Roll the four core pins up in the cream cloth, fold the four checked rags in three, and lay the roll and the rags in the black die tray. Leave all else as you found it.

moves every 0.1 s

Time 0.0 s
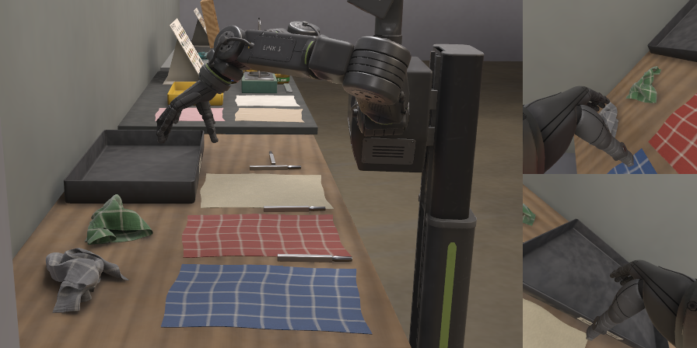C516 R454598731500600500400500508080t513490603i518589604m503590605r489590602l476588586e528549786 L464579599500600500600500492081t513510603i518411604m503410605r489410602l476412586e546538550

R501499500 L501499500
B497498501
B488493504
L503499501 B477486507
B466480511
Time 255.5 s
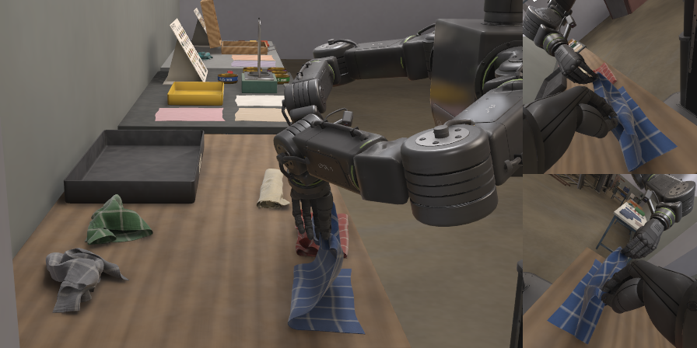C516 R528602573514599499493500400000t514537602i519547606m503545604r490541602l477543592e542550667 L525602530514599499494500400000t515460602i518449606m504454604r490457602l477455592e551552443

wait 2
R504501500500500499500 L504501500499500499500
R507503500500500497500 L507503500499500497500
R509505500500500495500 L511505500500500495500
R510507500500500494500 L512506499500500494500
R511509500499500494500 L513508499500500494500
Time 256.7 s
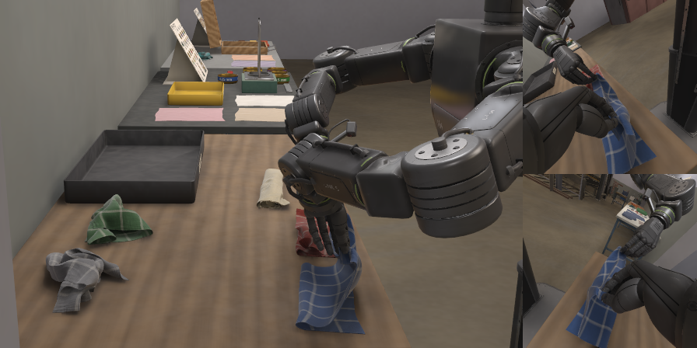C516 R535609573529596498494500400000t514537602i519547606m503545604r490541602l477543592e543555667 L534609529529596498494499400000t515460602i518449606m504454604r490457602l477455592e552555443

R514522500500500494500 L514522499500500494500
R512523500500500495500 L512524499500500495500
R507522500500500499500 L507523500500500499500
R501520500500500504500 L500520500500500503500
R494517500500500507500 L493517501500500507500
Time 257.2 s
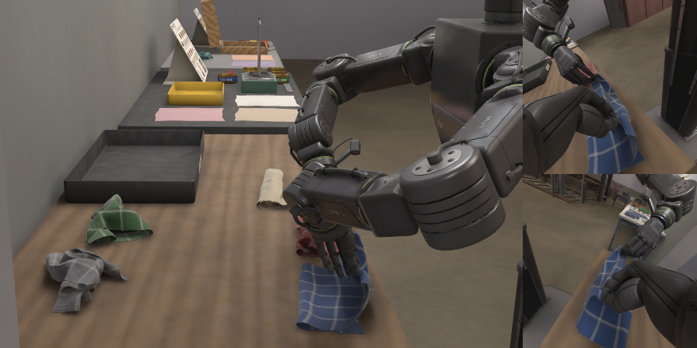C516 R539618572533594498494500400000t514537602i519547606m503545604r490541602l477543592e543559666 L537618529533594498493500400000t515460602i518449606m504454604r490457602l477455592e552559444

R488515501500500509500 L487515501500500509500
R484514501500500509500 L483514501500500510500
R482513501501500510500 L480513501501500510500
R482513501501500510500e496501496 L480513501501500510500
R482512502501500510500e496500496 L481512501501500509500
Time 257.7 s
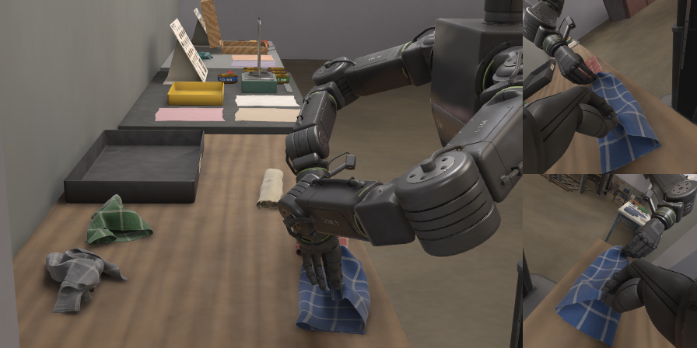C516 R533624573522598499494500400000t514537602i519547606m503545604r490541602l477543592e543561665 L531624529522598498493500400000t515460602i518449606m504454604r490457602l477455592e551561445

R483512501500500509500 L482512501500500509500
R484511501500500509500 L483512501500500509500
R485511501500500508500 L484511501500500508500
R485510501501500508500 L485510501501500508500
R486509501501500507500 L486509501501500507500
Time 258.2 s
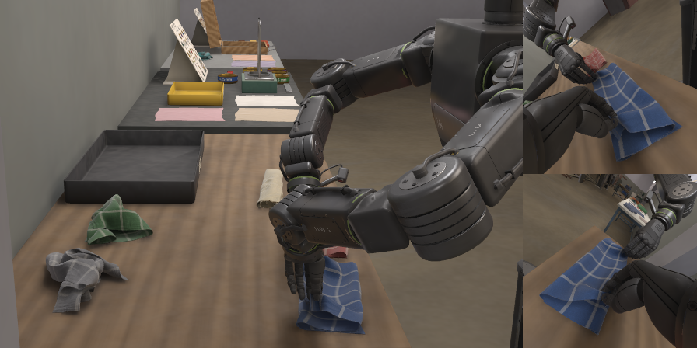C516 R525629573510600499494500400000t514537602i519547606m503545604r490541602l477543592e542562663 L522629530510599499493500400000t515460602i518449606m504454604r490457602l477455592e550563447

R487508501501500507500 L487508501500500507500
R488507501500500506500 L488507501500500506500
R490506501500500505500 L490506501500500506500
R493504501500500504500 L493504501
hold
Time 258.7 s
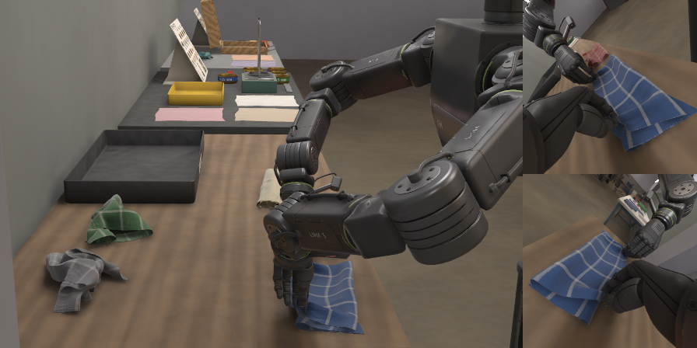C516 R519633574501600500494500400000t514537602i519547606m503545604r490541602l477543592e541563662 L516633530501600499493499400000t515460602i518449606m504454604r490457602l477455592e549564448

hold
hold
hold
R502502500t501512495i498489496r500501500 L502501500t500490495i499512496m500503499
R503503500t500504498i498494497m500500499r500504500l499504500 L503503500t499498499i500507498m499500500r500496500l500497500
R504505501t499494501i499502499m500505500r500508500l499509500 L504505499t498508502i500501499m500496501r500493500l500494500
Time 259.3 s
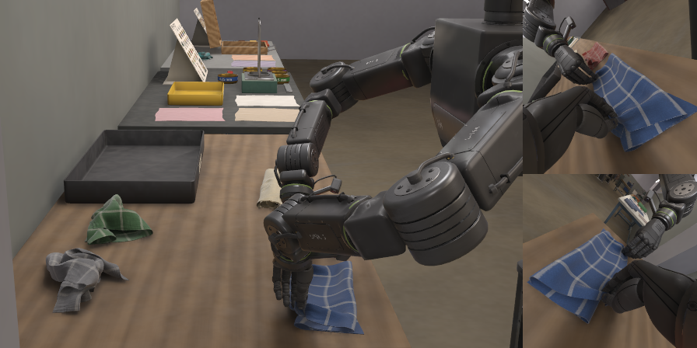C516 R519634574500600500494500400000t513537602i518548606m503545604r490543602l477544592e542564662 L516634530500600499493499400000t514461602i518450606m503453604r490455602l477454592e549565448

R504504502t499492502i500502500m500505501l500508500 L504505498t498511503i500500499r500492500l500494500
R503503503t499486502i500507500m500509501r500508499l500508500 L503503497t498516503i500496500m500492501r500492500l500492500
R502501503t500492502i500504501m500504501r500506500 L502501497t499509501i500497500m500497500r500497500l500496500
R502500503t500492501i500507500m500507501r500509500l500507500 L501500497t500509500i500494500m500494500r500494500l500493500
R501500503t500498500i500502500m500502500r500504500l500504500 L501500497t500502500i500498500m500499500r500498500l500497500
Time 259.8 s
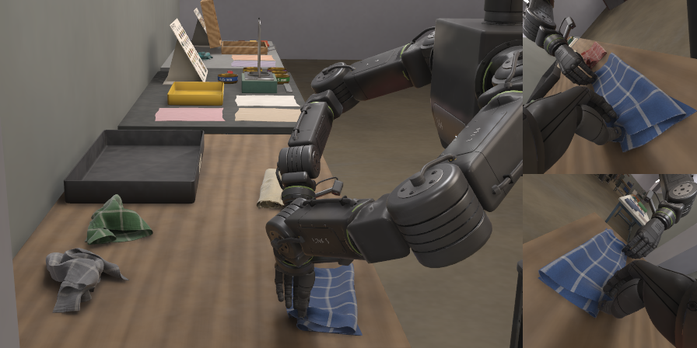C516 R520635575500600500494500400018t513524605i518554606m503555606r490555602l477556592e542564663 L517635529500600500493499400018t512476604i518446605m503445605r490446602l477444592e550565448

R501500503t500494500i500506500m500506500r500507500l500507500 L501500496t500506500i500494500m500494500r500493500l500493499
R501499503t500499500i500501500m500501500r500501500l500501500 L501499496t500502500i500497500m500498500r500497500l500497499
R501499504t500494500i500506500m500505500r500506500l500506500 L501499496t500507500i500493500m500493500r500493500l500493500
R501498503t500495500i500505500m500505500r500505500l500505500 L500497497
R500491502 L499488498e498492498
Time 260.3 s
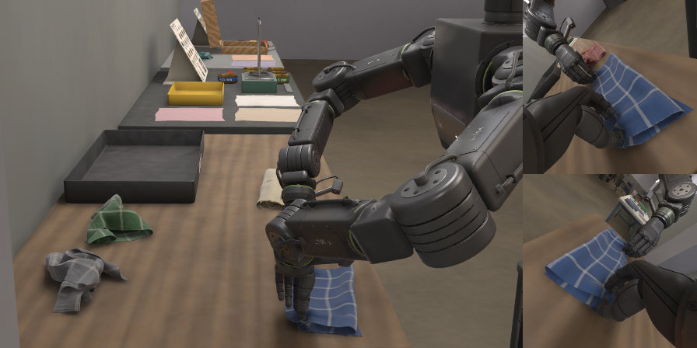C516 R520635576500600500494500400031t512518605i518561606m503561605r490562602l477563592e543563664 L517634527500600499493499400032t512483604i518438605m503438605r490438602l477436592e551565447

R499482501500501500500 L497478499500499500500
R497478501500503500500 L494474500500495500500
R494478501500505500500 L491477501500490500500
R491480502500508500500 L488480502500486500500
R487482503500511500500 L484481503501483500500
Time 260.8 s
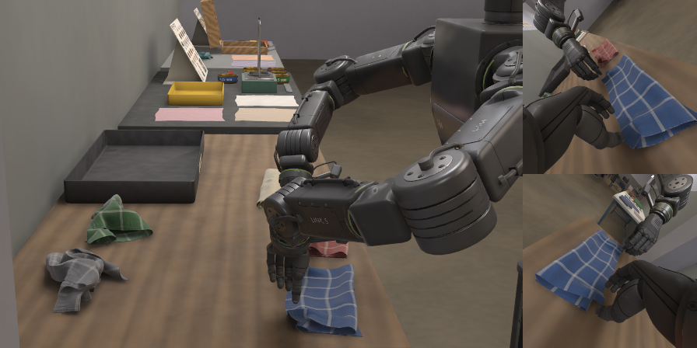C516 R517626577500600500488500401033t512517605i518562606m503563605r490563602l477564592e544560666 L513625528500600499505499400034t512484604i518438605m503438605r490437602l477436592e551560445

R484484505500513499500 L480481504501481500500
R480485507500514500500 L477482506501480500500
R478485509500515500500 L474483509500479500500
R477486510500515500500 L471485510500478501500
R478487510500516500500 L469486512500477501500
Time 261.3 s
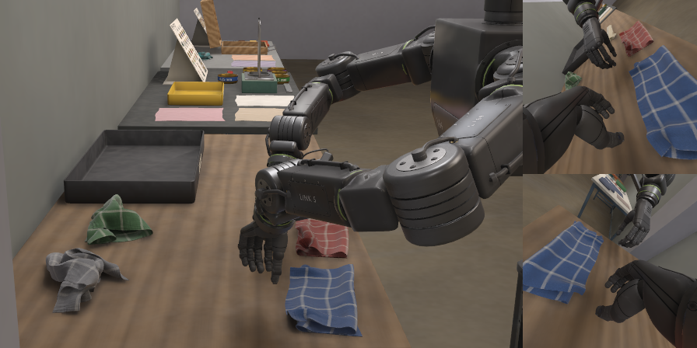C516 R508620580500600500467500406033t512517605i518562606m503563605r490563602l477564592e545558667 L502618531500600500534500406034t512484604i518438605m503438605r490437602l477436592e548559447

R482488510499517500500 L469488513500476501500
R487488510498517499500e504494505 L468490513500476500500e483501516
R491488509496516497500t500499500i500501500l500501500 L469492513500475500500e482502518
R494487509494515495500 L471494514500475500500
R496488508493514493500m500501500r500501500 L473495514500474501500m500499500r500499500l500499500
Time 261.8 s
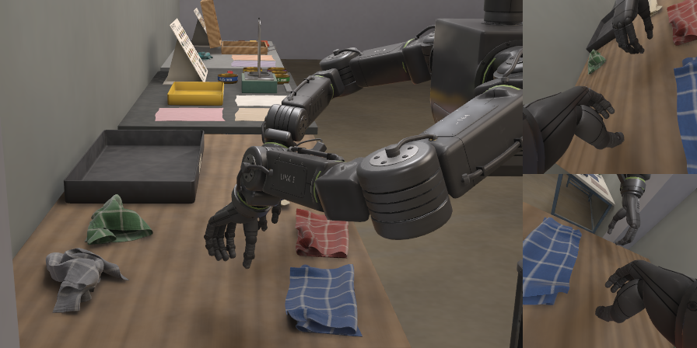C516 R503615584504600495446498416034t512516605i518563606m503563605r490563602l477565592e547555670 L489615536501600500565499424034t512484604i518438605m503438605r490437602l477436592e541559454

R496488509492514493500 L475496514500474501500
R497488508492514493500t500499500r500501500l500501500 L476497514500474501500t500501500i500499500
R497489508492514493500 L477498513500475501500
R498489508492514492500i500501500m500501500r500501500 L478498514500475501500i500499500r500499500l500499500
R498490508492514492500 L480499514500475500500
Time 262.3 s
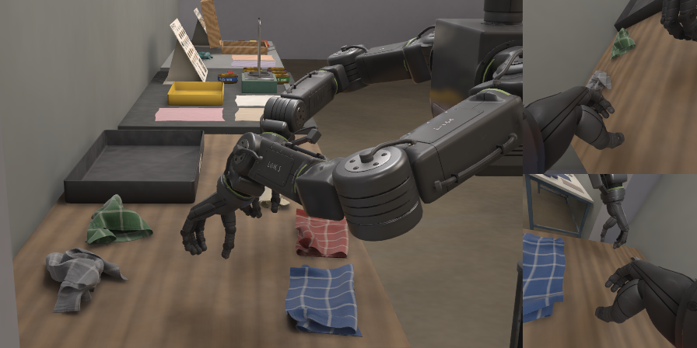C516 R502611587513597482430496429036t512515605i518564606m503564606r490564602l477566592e551554673 L478614542500600500588500453035t512485604i518437605m503437605r490436602l477434592e535563463

R498491507492514493500t500499500l500501500 L480498515500475500500t500501500i500499500m500499500
R498491507492513493500 L481498515500476501500
R499492506492513494500r500501500 L482498514500477501500l500499500
R499493506493512494500 L484499514500478501500e486502532
R500493505493512494500t500499500i500501500m500501500 L485499513500479500500t501501500i500499500m500499500r500499500e485495531
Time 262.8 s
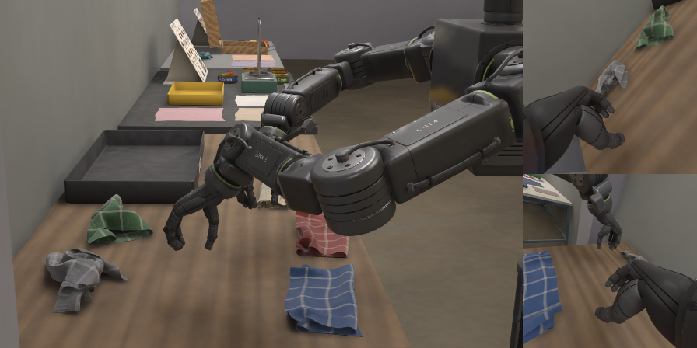C516 R501607590517593468417496444037t512514605i518564606m503564606r490565602l477567592e556553676 L470613549500600500599500485037t512485604i518436605m503436605r490435602l477433592e530566476

R500494504494511494500 L487499513500480500500e485490530
R501495504494511494500l500501500 L488499513500481500500e485486529
R501496503494510495500 L489499512500483501500t500501500e486485529
R501496503495509495500 L490499511500484501500l500499500e487484528
R501496503495508496500 L491498510500485500500e489483526
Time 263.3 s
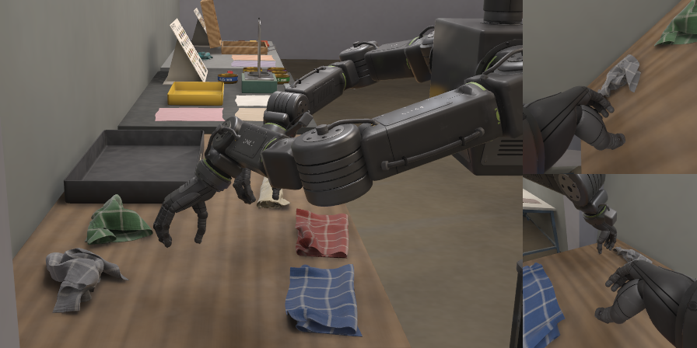C516 R500605591519588457409499458039t512514605i518565606m503565606r489565602l477567592e559552678 L465613554500600501599500512039t513486604i518435605m503435605r490435602l477433592e524561488

R501497502496507496500 L493499508500487500500e491485523
L496499505
hold
R501499499500501500500
L501499499500499500500
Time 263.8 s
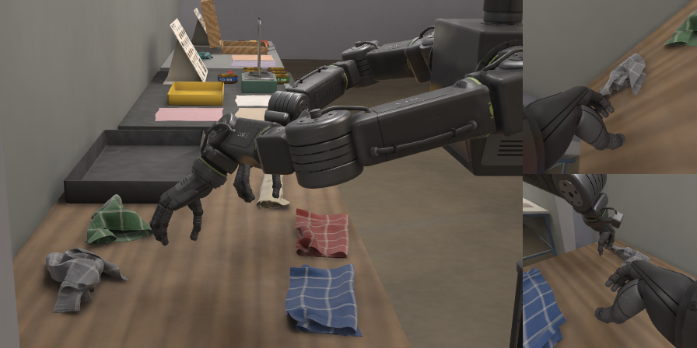C516 R500605592519587454407500462039t512514605i518565606m503565606r489565602l477567592e560552678 L463613556500600500598500521039t513487604i518435605m503435605r490435602l477432592e521557493

L501499499
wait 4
L501499498
hold
hold
hold
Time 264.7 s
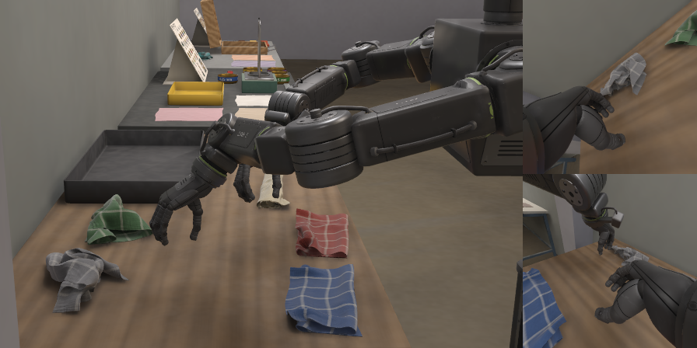C516 R500605592519587454407500463039t512514605i518565606m503565606r489565602l477567592e560552678 L463613556500600500598500521039t513487604i518435605m503435605r490435602l477432592e521557494

B503497500
B512488500
B524478500
L497502503 B531471500
R496503504 B531470500
